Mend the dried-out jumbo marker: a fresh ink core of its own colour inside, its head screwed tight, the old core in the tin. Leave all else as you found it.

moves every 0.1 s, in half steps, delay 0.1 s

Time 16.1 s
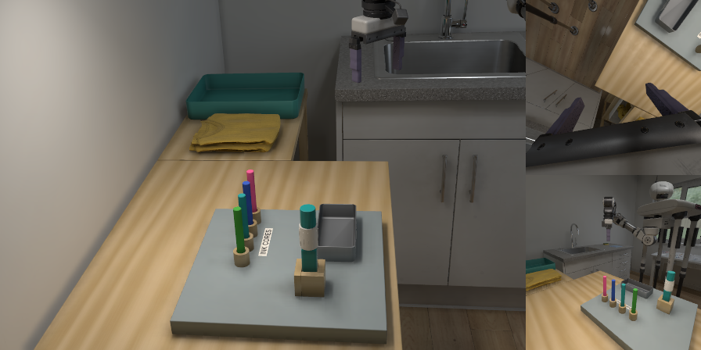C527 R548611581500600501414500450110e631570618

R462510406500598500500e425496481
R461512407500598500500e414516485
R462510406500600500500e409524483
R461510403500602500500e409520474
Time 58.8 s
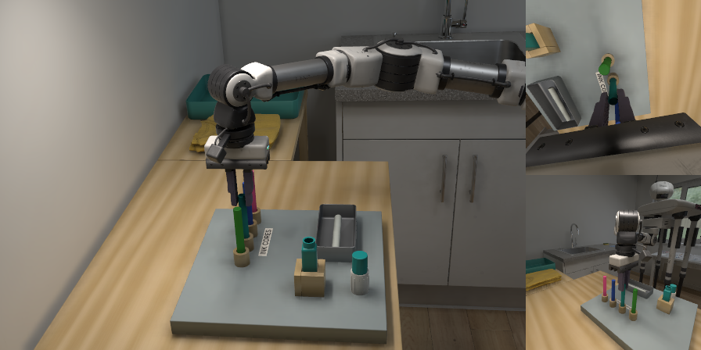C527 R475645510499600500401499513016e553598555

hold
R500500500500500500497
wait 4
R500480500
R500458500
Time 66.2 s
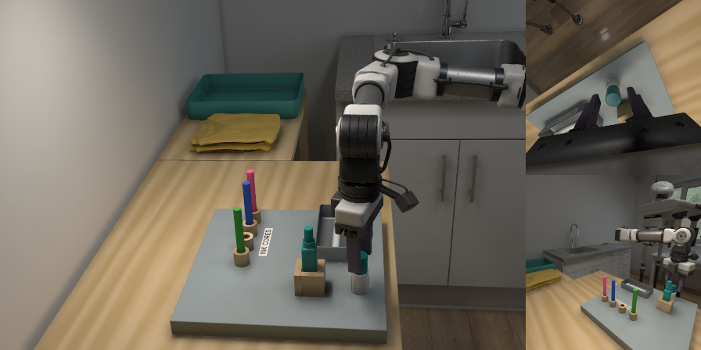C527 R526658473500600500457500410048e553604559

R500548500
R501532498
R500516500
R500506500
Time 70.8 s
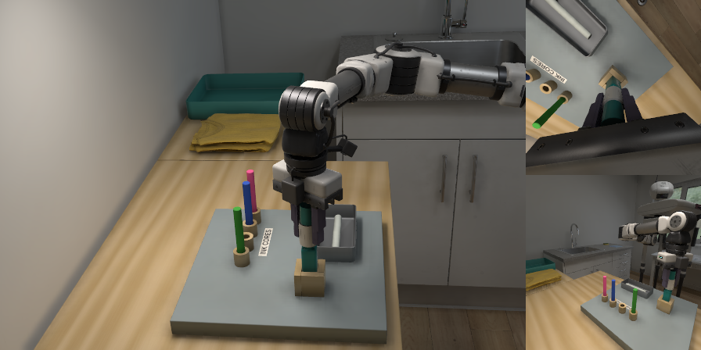C527 R505645476499600500573501431030e552599552

hold
hold
R500504500500542500500
R500506500500584500500
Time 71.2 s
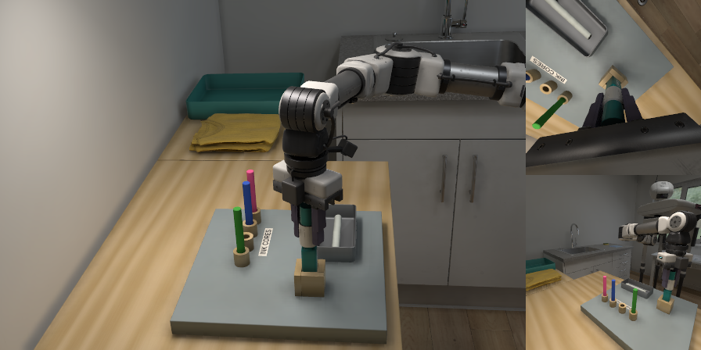C527 R505645476499600500573501431030e552599552

R500506500500604500500
R500506500500610500500
R500506500500612500500
R498504499500612500500
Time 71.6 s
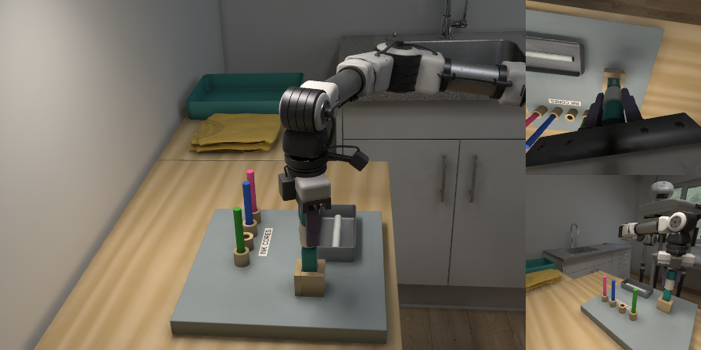C527 R505645476499600500511500401030e553598552

R497504501500612500500
R499504502500614500500
R499504502501614503500
R500504500502614501500
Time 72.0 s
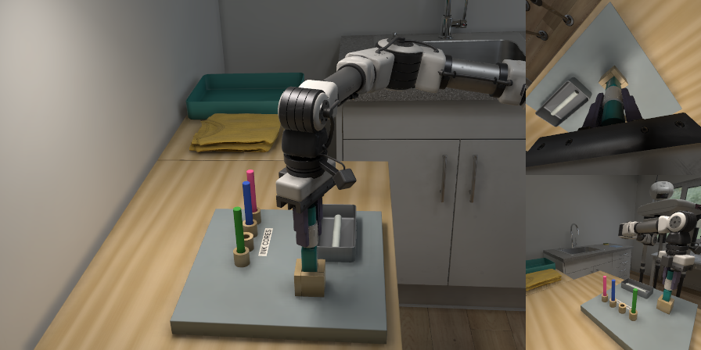C527 R505645476500600500434500425030e553596552

R497504501500612500500
R499504502500612500500
R499504502502614501500
R499504502502614501500
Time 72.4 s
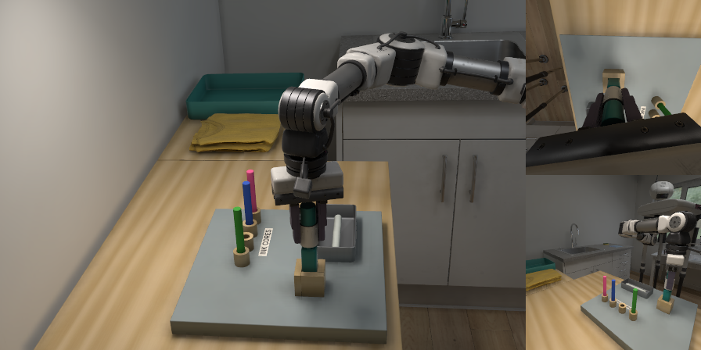C527 R505645476499600499400499498030e553593553

R499504502502614501500
R499504502500612500500
R499504502501612498500
R499504502503614499500
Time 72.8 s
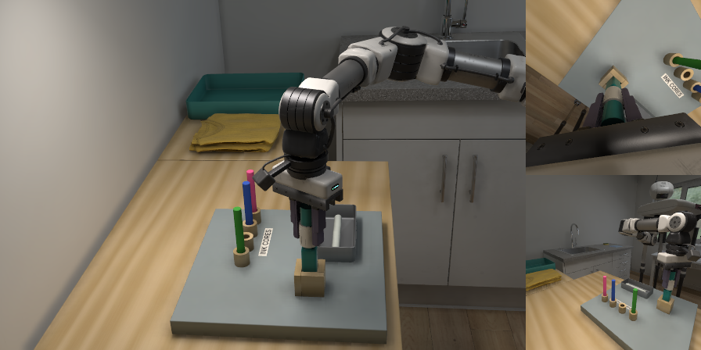C527 R505645476499600500432500573030e554591552

R500504500503614499500
R501504503500614500500
R501504503500612500500
R500504500501612498500
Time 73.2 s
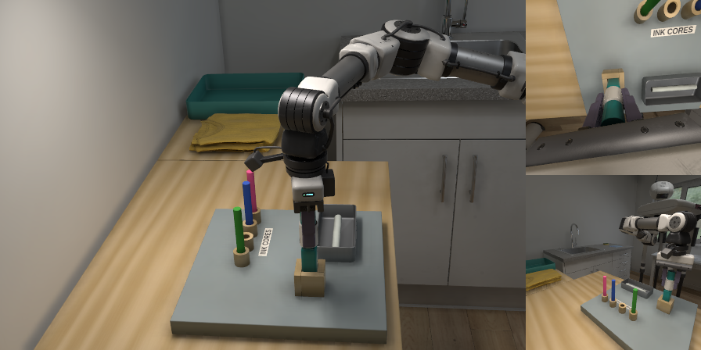C527 R504645476499600500509500600030e555587552

R500504500501614498500
R500504500500614500500
R500504500500612500500
R500504500501612498500
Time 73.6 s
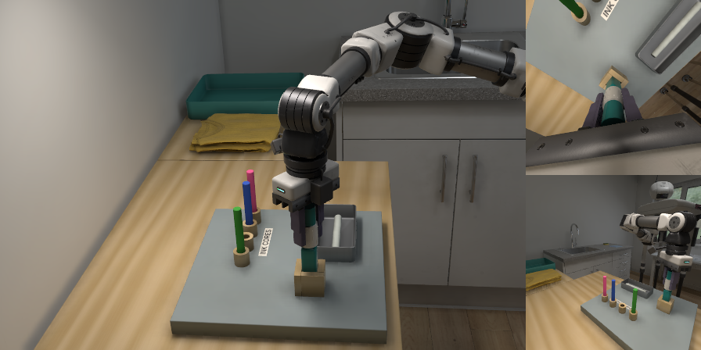C527 R504645476499600500580501560030e556583551

R500504500500608500500
R500504500500596500511
R500504500500560500500
R498504499500524500500
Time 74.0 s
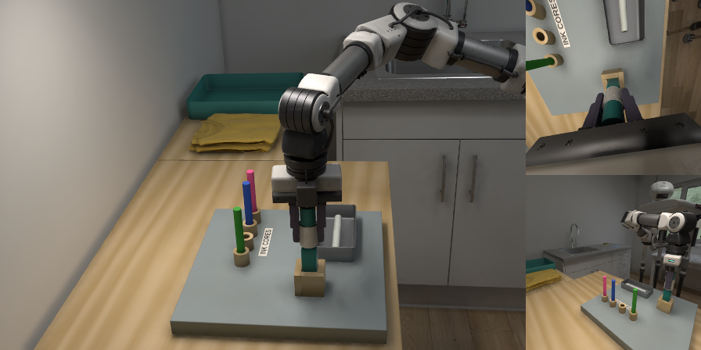C527 R505645476499600500599501487030e557579549

hold
hold
hold
hold
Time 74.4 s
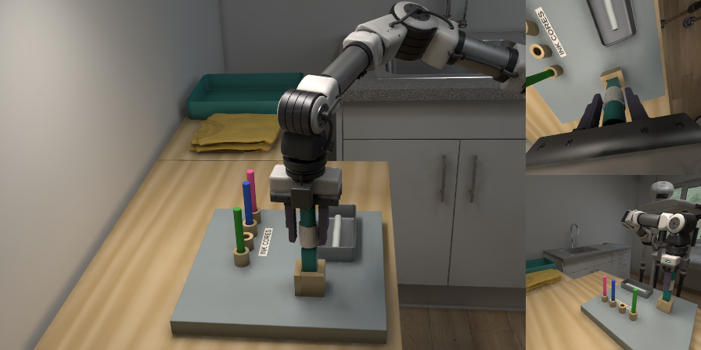C527 R504646476499600500597501477041e557579549

hold
R500500500500454500500
R500500500500406500500
R499500502500390500500
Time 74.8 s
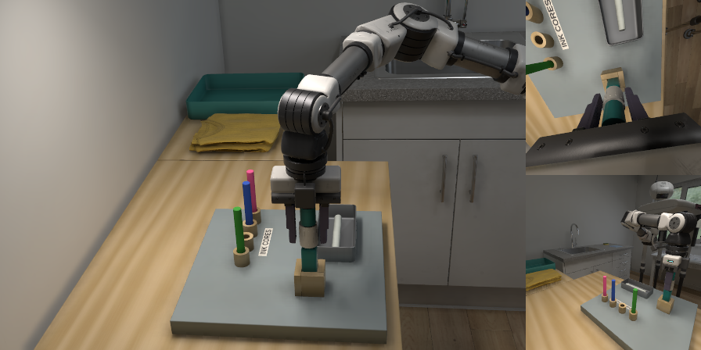C527 R504646476499600500600501500041e557580549

R500500500500390500500
R502500501501388498500
R500500500501388498500
R500500500500388500500
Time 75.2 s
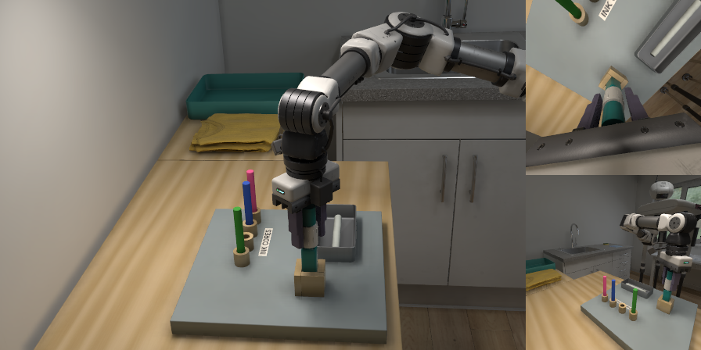C527 R505646476500600500567500574041e556584551

R500500500500388500500
R500500500500388500500
R500500500500390500500
R500500500500390500500
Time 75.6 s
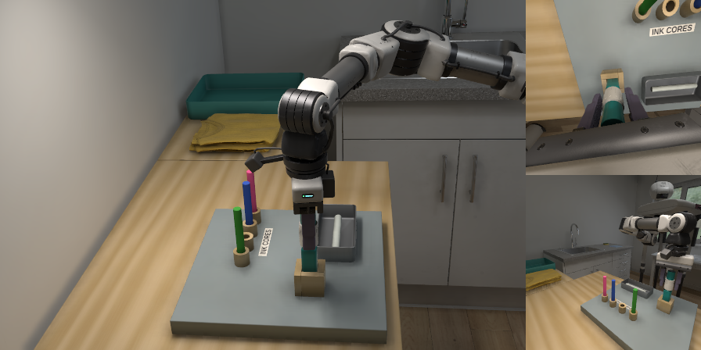C527 R504646476499600501490499599041e555588552

R501500498500388500500
R501500498500388500500
R500500500501388498500
R500500500501388498500
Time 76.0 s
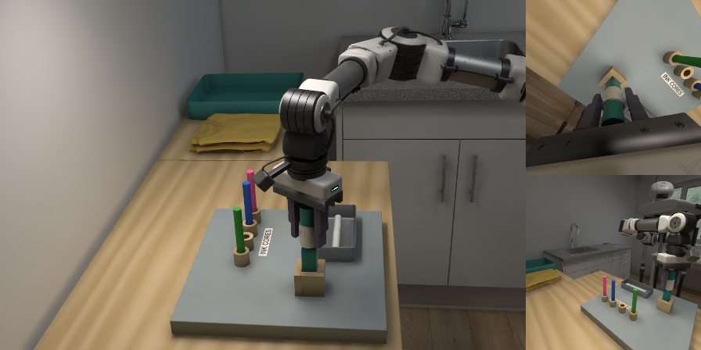C527 R505645476499600500420499559041e554591552

R500500500500388500500
R500500500498388499500
R500500500498390499500
R500500500500390500500
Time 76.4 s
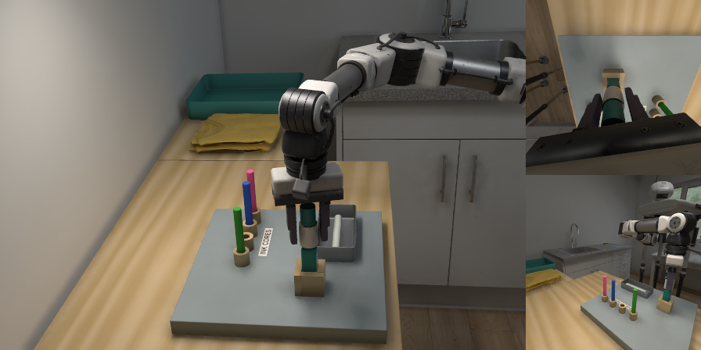C527 R505645476499600500402499480041e553594552

R500500500500388500500
R500500500500388500500
R500500500500396500500
R500500500500434500500
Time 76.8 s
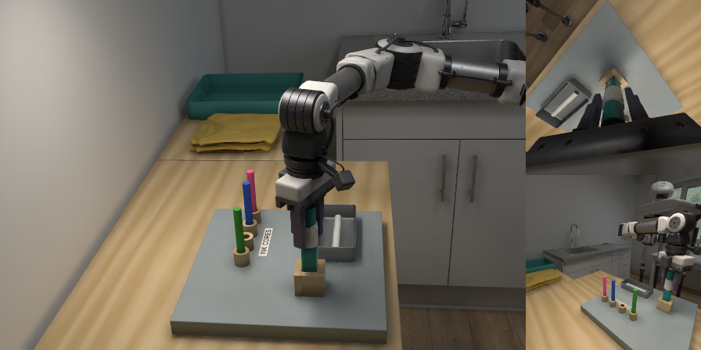C527 R505645476499600500448499414041e553596553

hold
hold
R500500500500500500460
hold
hold
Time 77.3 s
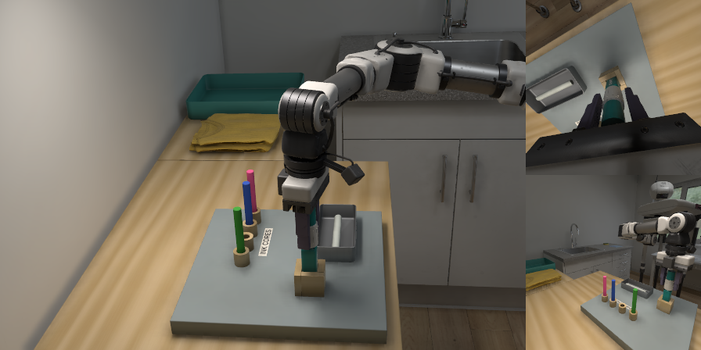C527 R505645476499600500466499406041e553597553

hold
hold
hold
R500500500500508500500
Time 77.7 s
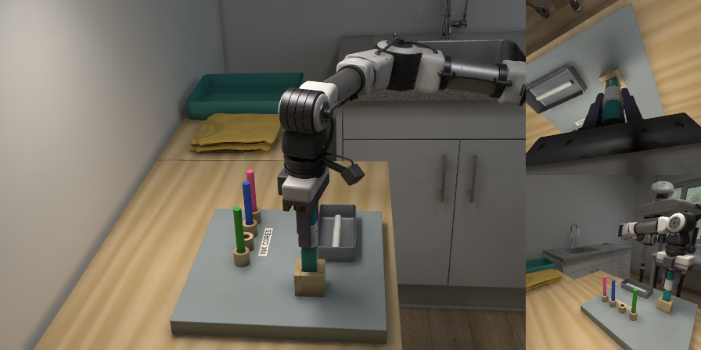C527 R505645476499600500466499406030e553597553

R500500500500544500500
R500500500500582500500
R500500500500602500500
R500500500500608500500
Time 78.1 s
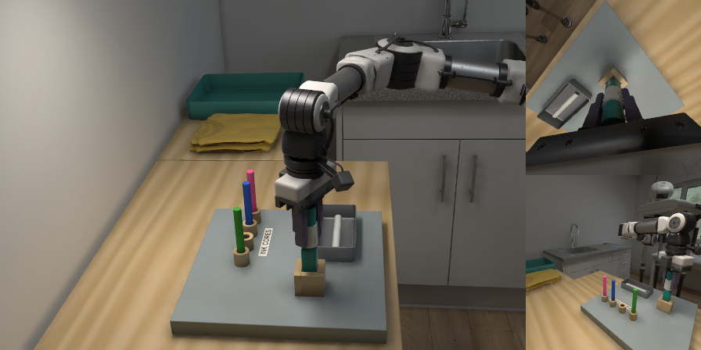C527 R505645476499600500431499428030e553596553

R500500500500612500500
R500500500500612500500
R500500500500612500500
R500500500500612500500
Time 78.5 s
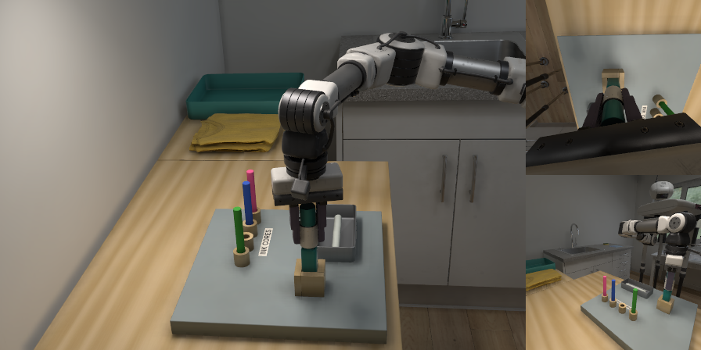C527 R505646476499600500400499502030e553594553

R500500500500612500500
R498500499502612501500
R498500499502612501500
R500500500500610500500
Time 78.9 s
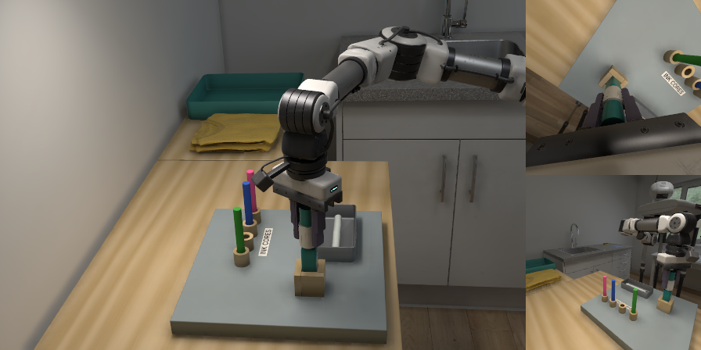C527 R505646476500600501435499576030e554591552

R499500502499610502500
R499500502501612503500
R500500500502612501500e502490495
R498500499500612500500
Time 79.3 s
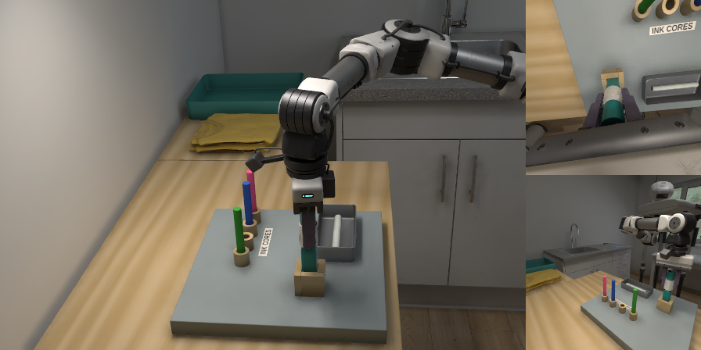C527 R505646476499600500512500599030e555588552

R497500501500612500500
R499500502502612501500
R500500500501612503500
R500500500502610501500
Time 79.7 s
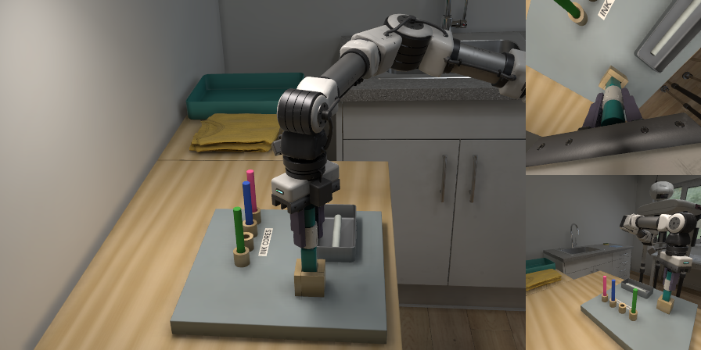C527 R505646476500600500582500557030e556585551

R499500502500608500500
R499500502500598500511
R499500502500560500500
R499500502502522501500
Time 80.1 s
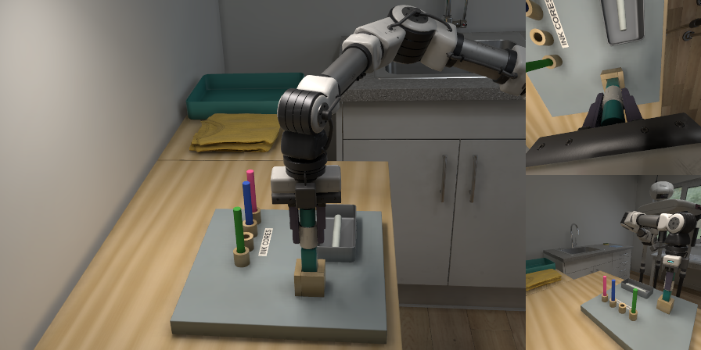C527 R505646476500600500599500487030e557581550

hold
hold
hold
hold
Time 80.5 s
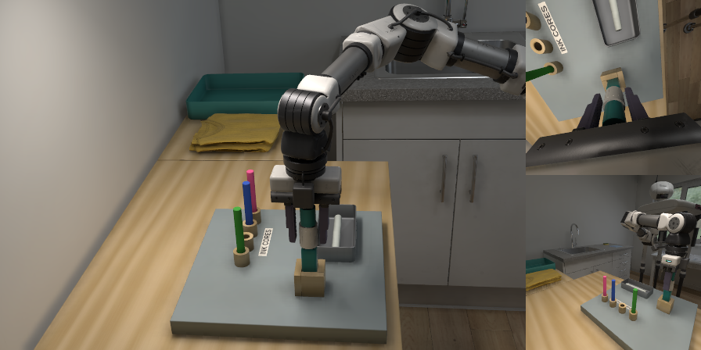C527 R504646476499600500599501483041e557580550

R500500500500454500500
R501500498500406500500
R501500498500390500500
R500500500501390498500
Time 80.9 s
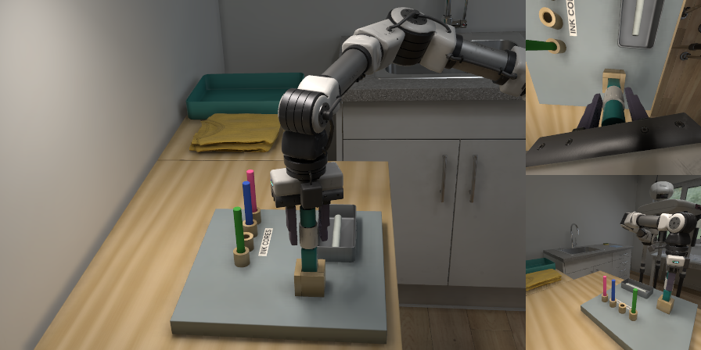C527 R505646476499600500596501527041e557582550

R500500500501388498500
R500500500498388499500
R500500500500388500500
R500500500500388500500
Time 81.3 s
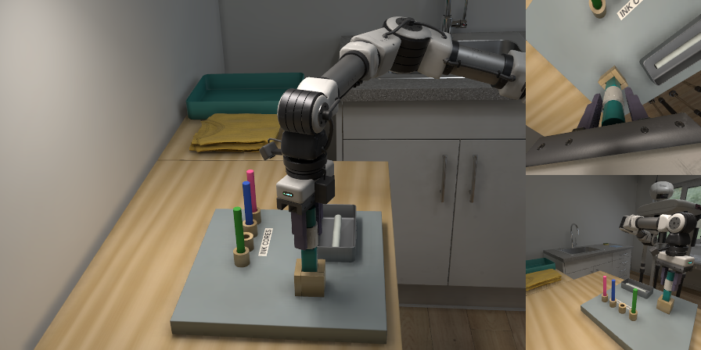C527 R504646476500600500545500589041e555586551

R501502498500388500500
R500500500500390500500
R500500500500390500500
R500500500500388500500
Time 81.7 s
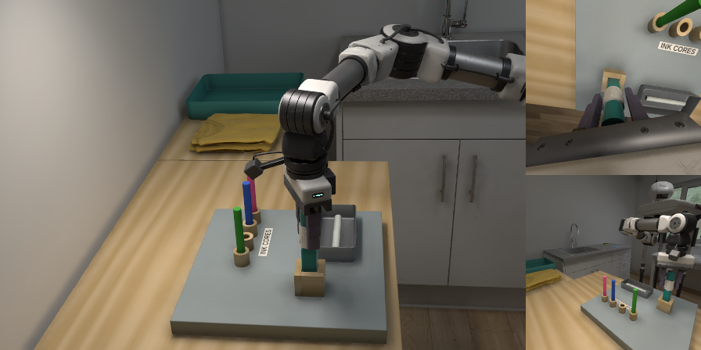C527 R505646476499600500464499593041e554590552

R500500500500388500500
R501500498501388498500
R500500500501388498500
R500500500498388499500
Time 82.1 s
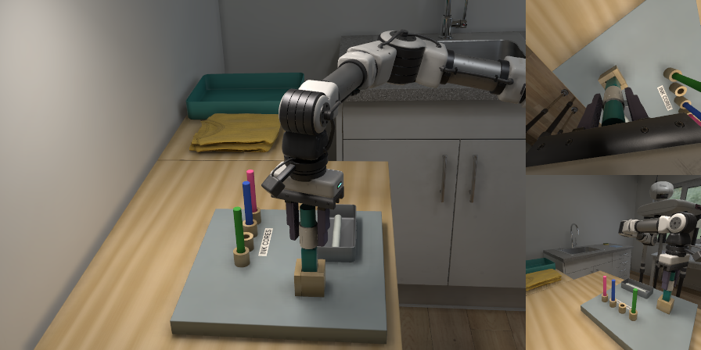C527 R505646476499600501406499535041e554593552

R500500500498390499500
R500500500500390500500
R501500498500388500500
R501500498500388500500
